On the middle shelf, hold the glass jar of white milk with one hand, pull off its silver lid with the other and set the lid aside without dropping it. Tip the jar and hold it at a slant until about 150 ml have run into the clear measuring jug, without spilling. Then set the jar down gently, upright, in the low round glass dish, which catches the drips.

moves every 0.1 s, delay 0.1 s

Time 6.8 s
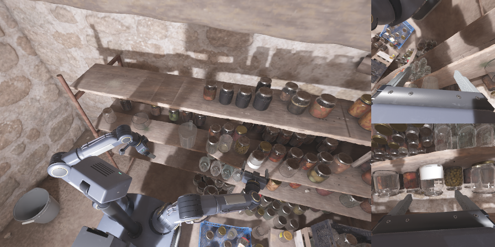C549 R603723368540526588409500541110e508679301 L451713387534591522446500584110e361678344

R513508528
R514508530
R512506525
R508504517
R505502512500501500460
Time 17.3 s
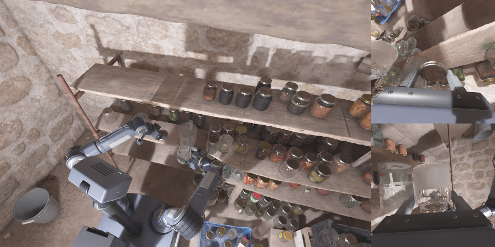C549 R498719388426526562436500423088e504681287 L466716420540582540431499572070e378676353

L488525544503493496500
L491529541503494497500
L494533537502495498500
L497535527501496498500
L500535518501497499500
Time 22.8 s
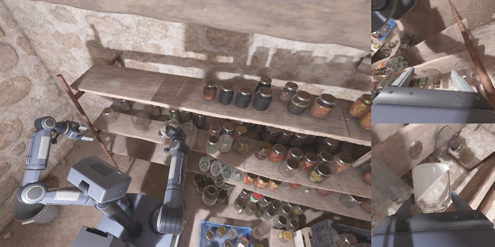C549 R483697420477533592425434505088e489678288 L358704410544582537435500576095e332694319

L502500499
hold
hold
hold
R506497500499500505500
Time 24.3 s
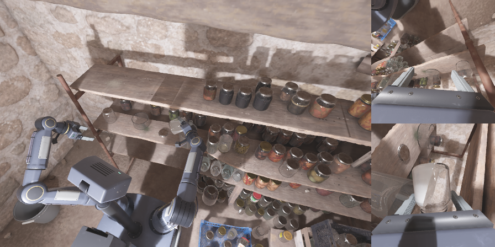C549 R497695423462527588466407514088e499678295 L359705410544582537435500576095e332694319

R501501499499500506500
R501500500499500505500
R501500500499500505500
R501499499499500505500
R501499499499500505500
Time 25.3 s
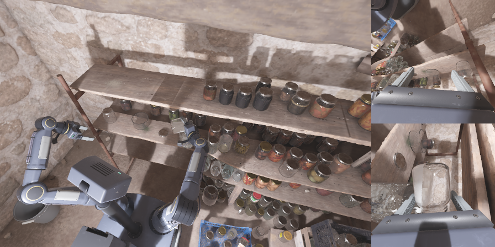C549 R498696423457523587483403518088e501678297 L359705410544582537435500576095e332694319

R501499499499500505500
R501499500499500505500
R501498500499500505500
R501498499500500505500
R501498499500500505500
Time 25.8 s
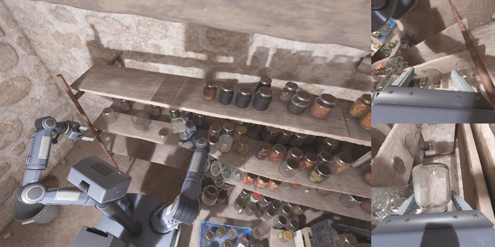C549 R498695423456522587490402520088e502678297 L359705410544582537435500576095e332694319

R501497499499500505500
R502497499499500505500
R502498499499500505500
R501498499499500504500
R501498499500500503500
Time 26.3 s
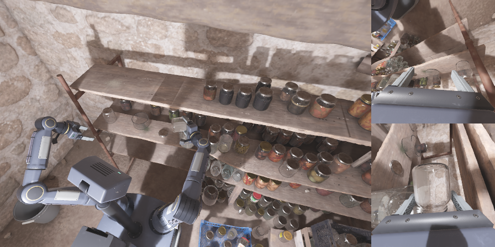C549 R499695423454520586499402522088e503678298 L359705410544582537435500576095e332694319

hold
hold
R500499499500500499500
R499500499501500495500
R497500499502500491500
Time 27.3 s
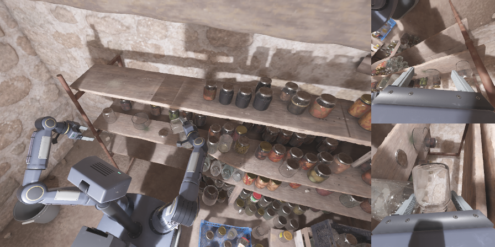C549 R497695423460526588471405515088e501678296 L359705410544582537435500576095e332694319

R491495497504500482500e488499494
R486499496504500482500
R483503496505500481500
R480504495505499481500
R480504494504500482500
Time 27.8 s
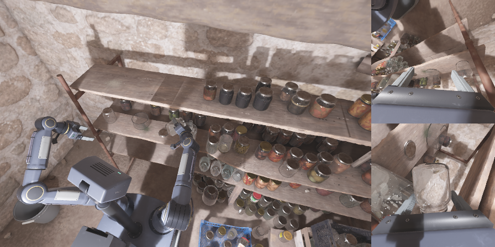C549 R490695422471531590440420508088e495678292 L359705410544582537435500576095e332694319

R487502496502500490500
R496500498501500497500
hold
hold
hold
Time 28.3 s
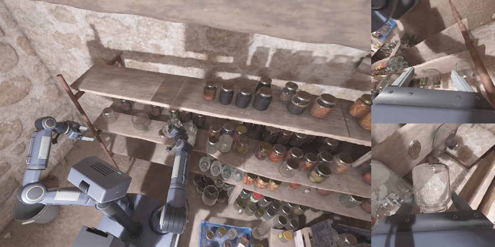C549 R486696420475532591430429506088e491678289 L359705410544582537435500576095e332694319

R500499499500500500500
hold
hold
hold
hold
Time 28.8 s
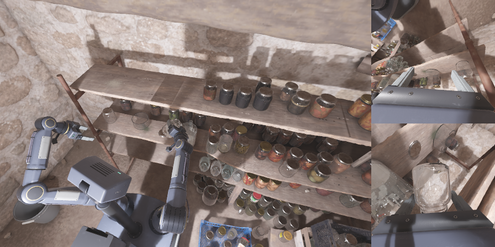C549 R486696420475532591430429506088e491678289 L359705410544582537435500576095e332694319

R498498501501499498500
R494497504502497496500
R489496507504495493500
R485496510506493490500
R482495512507492487500
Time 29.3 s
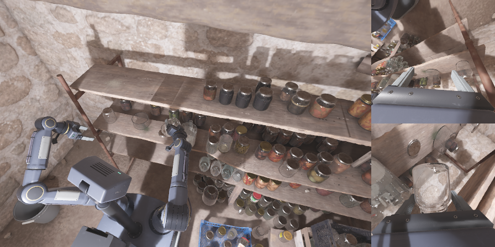C549 R482695423473531591424435499088e493678291 L359705410544582537435500576095e332694319

R480495513507492486500
R479495513507491486500
R479495513507491486500
R480494513507492487500
R482494511507492488500
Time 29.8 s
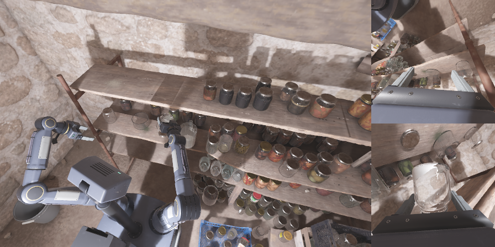C549 R470693431466527590411460478088e507679302 L359705410544582537435500576095e332694319

R481494512507491487500
R478494514507491486500
R475496517508492485500
R471499519508492485500
R465504523506494487500
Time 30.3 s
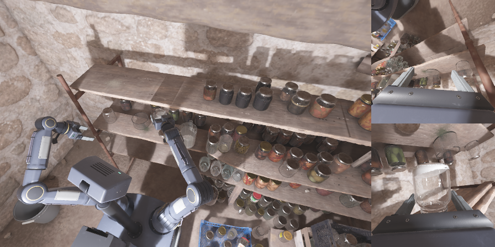C549 R458692439459526587409488461088e518683319 L359705410544582537435500576095e332694319

R461509527504497491500
R458513528503499494500e479500541
R458516528502501496500e473500539
R460517527501503499500e467500535
R460517527501504500500
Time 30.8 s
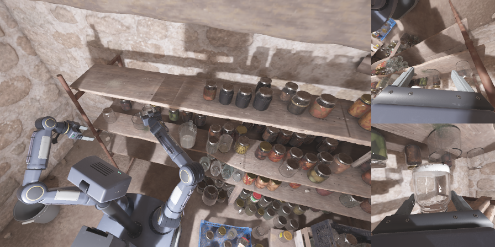C549 R439699454460526588409500459088e509684336 L359705410544582537435500576095e332694319

R463516526501504500500
R466515524500503500500
R475511518500503501500
R484507512
R492502506
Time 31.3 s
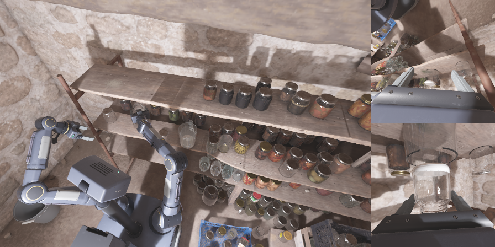C549 R420707467465526590407500464088e489686353 L359705410544582537435500576095e332694319

R499500502500501500500
hold
hold
hold
hold
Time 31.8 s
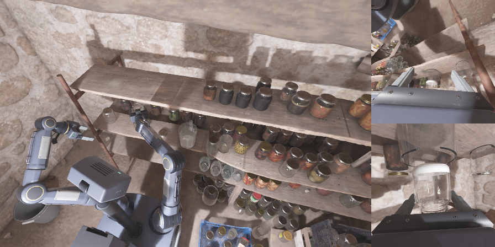C549 R419708468466526590406500465088e488687354 L359705410544582537435500576095e332694319

hold
R502497498
hold
hold
hold
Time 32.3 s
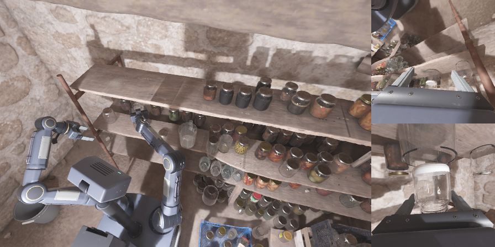C549 R420707467466526590406500465088e489687354 L359705410544582537435500576095e332694319

R501504499
R501511499
R501517499
R500521499
R500523498
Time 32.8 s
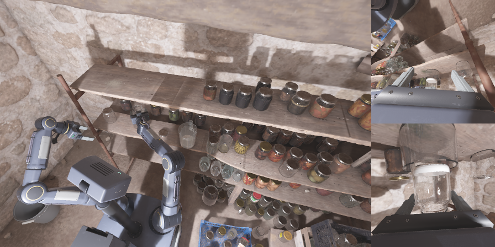C549 R420714468466526591406500465088e487686353 L359705410544582537435500576095e332694319

R500523498
R502521499
R502517499
R501511498
R501506498
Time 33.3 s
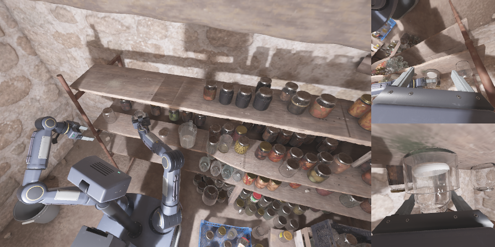C549 R420725468466526590406500465088e487688356 L359705410544582537435500576095e332694319

R501504499
R500503499
hold
L501499499
hold
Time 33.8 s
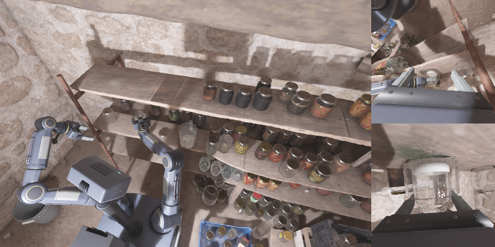C549 R420726468466526591406500465088e487688357 L359705410544582537435500576095e332694319

hold
R500502499500500500510
hold
hold
hold
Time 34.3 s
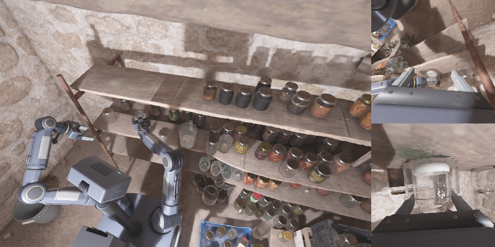C549 R420726468467526591406500465088e487689357 L359705410544582537435500576095e332694319

hold
hold
R502499498
R504497493
R506494486
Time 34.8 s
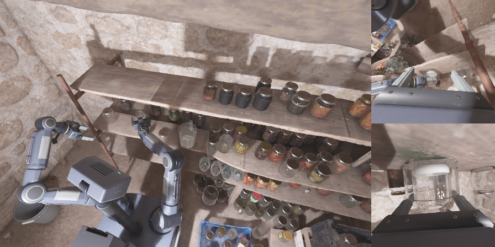C549 R420727467466526591406500465098e488688356 L359705410544582537435500576095e332694319

R508490479
R510488474
R513485466
R516483458
R517484455
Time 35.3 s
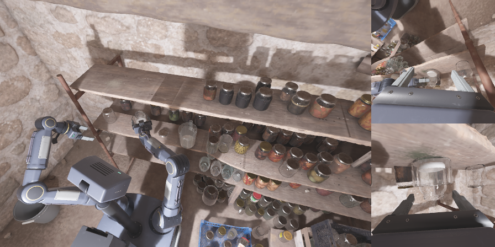C549 R426720451467526591406500465098e495682342 L359705410544582537435500576095e332694319

R515487458
R511490468
R508493478
R505496489
R502499496
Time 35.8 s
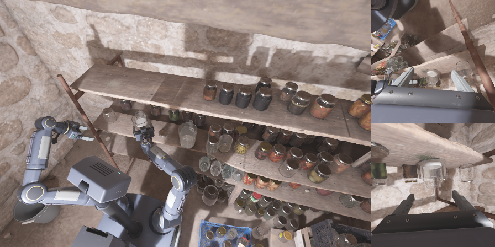C549 R431715437466526591406500465098e501679328 L359705410544582537435500576095e332694319

hold
hold
hold
hold
hold
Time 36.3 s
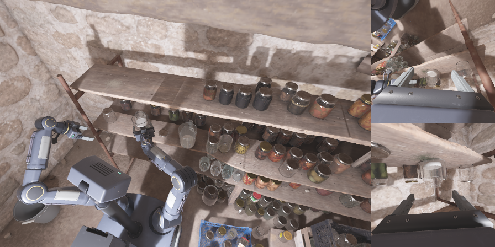C549 R431716437467526591406500465098e501679328 L359705410544582537435500576095e332694319

hold
hold
hold
hold
hold
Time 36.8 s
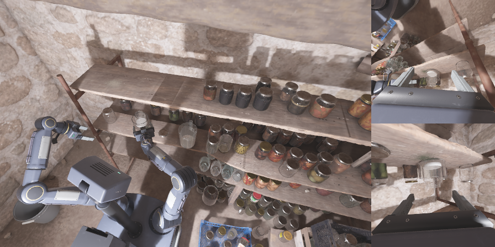C549 R431716437467526591406500465098e501679328 L359705410544582537435500576095e332694319

hold
hold
hold
hold
hold
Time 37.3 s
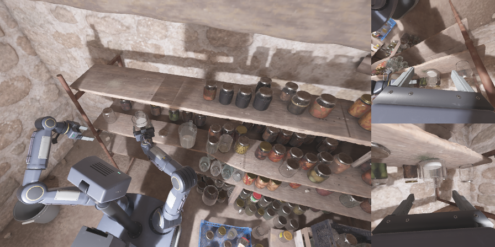C549 R431716437467526591406500465098e501679328 L359705410544582537435500576095e332694319

hold
hold
hold
hold
hold
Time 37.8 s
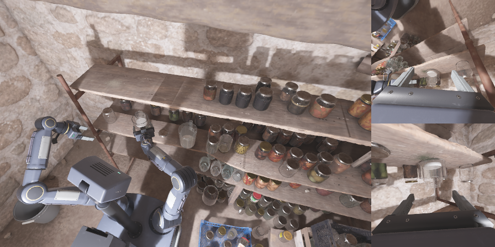C549 R431716437467526591406500465098e501679328 L359705410544582537435500576095e332694319

done
